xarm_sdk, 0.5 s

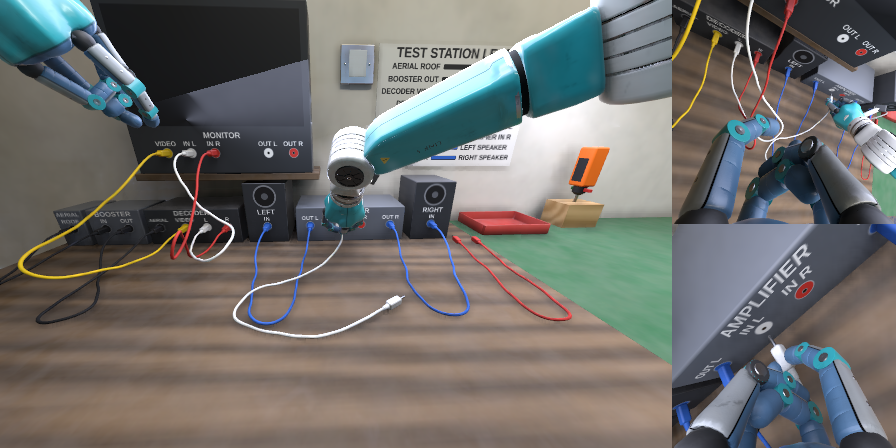R 651 -11 871, 64 5 -77, -77 -6 -64, 0, tips 0 18 96, 10 0 122, 0 -16 68, -10 0 122. L 475 244 1088, 62 -22 -75, 70 -26 66, 0, tips 0 -18 96, 15 0 123, 0 16 68, -15 0 123. Base. Head 0 20. Camera 170 0 1060, 94 0 -35, 0 -100 0
right.set_servo_cartesian([650.9, -11.2, 870.9, -140.2, 0.0, -85.4])
right.set_gripper_position(0)
right.move_thumb(0.0, 17.8, 96.0)
right.move_index(10.0, 0.0, 122.2)
right.move_middle(0.0, -16.4, 67.6)
right.move_ring(-10.0, 0.0, 122.1)
left.set_servo_cartesian([474.9, 244.4, 1088.0, 138.6, -0.4, 69.8])
left.set_gripper_position(0)
left.move_thumb(0.0, -17.5, 95.7)
left.move_index(15.2, 0.0, 123.3)
left.move_middle(0.0, 16.3, 67.8)
left.move_ring(-15.0, 0.0, 123.3)
base.move(0.0, 0.0, 0.0)
head.move(0.1, 20.1)

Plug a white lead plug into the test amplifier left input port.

right.set_servo_cartesian([662.6, -10.0, 869.8, -140.1, 0.0, -86.0])
right.move_thumb(0.0, 23.7, 85.3)
right.move_index(-7.7, 0.0, 111.3)
right.move_middle(0.0, -17.2, 77.6)
right.move_ring(7.8, 0.0, 111.2)
left.set_servo_cartesian([474.6, 244.4, 1088.1, 138.6, -0.4, 69.8])
left.move_thumb(0.0, -23.2, 85.0)
left.move_index(15.5, 0.0, 123.8)
left.move_middle(0.0, 16.7, 77.2)
left.move_ring(-14.7, 0.0, 123.1)
base.move(0.1, 0.0, 0.0)
